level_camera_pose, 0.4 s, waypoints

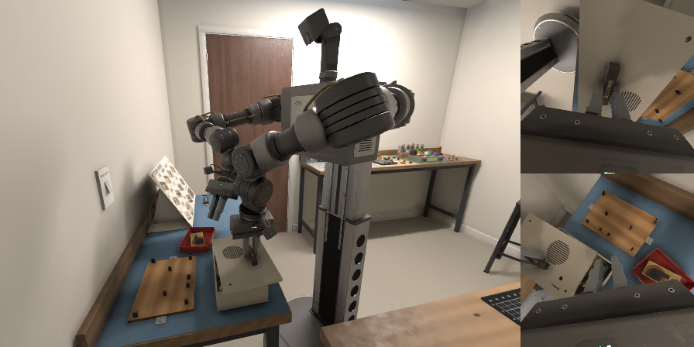R -158 346 713, -29 82 -50, -86 1 51, 16. L -30 390 576, -6 98 19, -95 0 -30, 15. Base. Camera 518, 0 27 96, 100 0 0
R460587428471582450414501551016 L493597394494598519405500470015 B500500500

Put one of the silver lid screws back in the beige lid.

R459586429470582452415500553016 L487602405494598519403499476000
